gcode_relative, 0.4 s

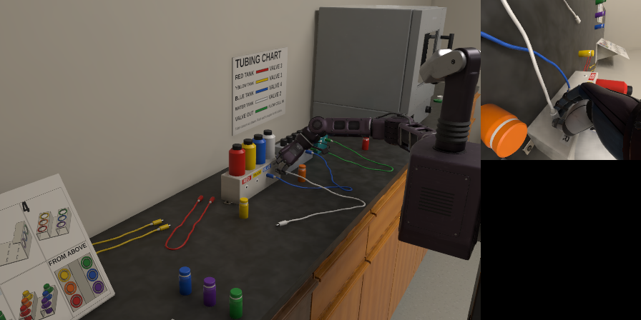R 630 -298 55, 65 -13 -75, -1 98 -17, 6, tips 11 30 104, 21 48 105, 8 48 105, -9 36 47, -18 35 43. Base. Camera -102 1035 653, 53 -78 -35, -83 -56 1

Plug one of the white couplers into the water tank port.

G91 G1 X-0.8 Y0.0 Z0.1 A0.0 B0.0 C0.0 S0.0
M100 (thumb) 2.5 0.6 -0.8
M100 (middle) -0.6 0.6 0.1
